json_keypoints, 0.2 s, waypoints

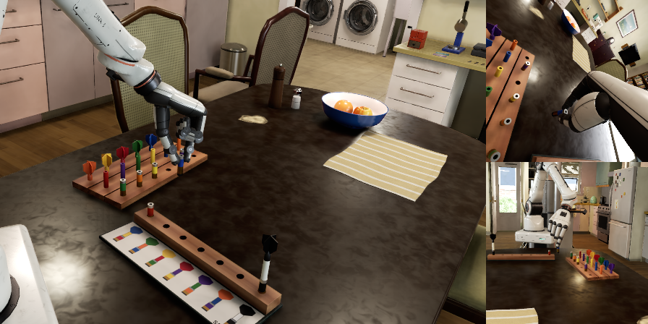R 562 311 134, 3 -24 -97, 100 8 1, 1, tips 21 50 177, 23 79 179, 9 64 89, -15 61 79, -31 60 72. Camera 102 -638 659, 50 74 -45, 85 -51 11
{"arm": {"points": [558.1, 339.3, 250.7, 551.2, 309.7, 134.1, 572.0, 311.3, 134.3], "thumb": [21.4, 49.6, 176.8], "index": [23.2, 79.1, 178.5], "middle": [9.3, 64.4, 89.3], "ring": [-14.6, 61.4, 79.3], "little": [-31.5, 60.0, 72.5]}}

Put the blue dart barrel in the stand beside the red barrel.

{"arm": {"points": [530.0, 296.7, 249.6, 522.2, 266.0, 133.4, 542.1, 266.9, 133.5], "thumb": [22.3, 58.4, 174.3], "index": [24.4, 70.5, 175.7], "middle": [9.3, 64.3, 89.1], "ring": [-14.9, 61.9, 78.9], "little": [-30.9, 59.9, 72.5]}}
